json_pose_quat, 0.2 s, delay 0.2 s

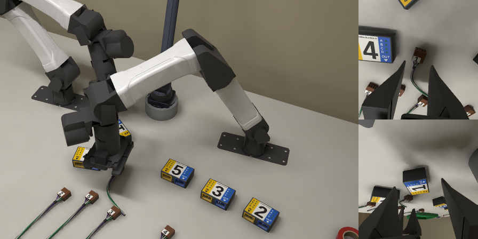R 103 -120 913, 31 35 -88, -76 64 -1, 75. L 268 -27 906, -3 -3 -100, -4 100 -2, 42. Camera 942 326 1775, -69 -20 -69, -31 95 4
{"right": {"position": [0.103, -0.120, 0.913], "rotation": [0.222, -0.410, 0.879, 0.097], "gripper": 0.075}, "left": {"position": [0.268, -0.027, 0.906], "rotation": [0.017, 0.021, -1.000, 0.012], "gripper": 0.042}}

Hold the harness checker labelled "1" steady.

{"right": {"rotation": [0.222, -0.410, 0.880, 0.097]}, "left": {"position": [0.268, -0.034, 0.896], "rotation": [0.009, -0.013, -1.000, 0.000]}}
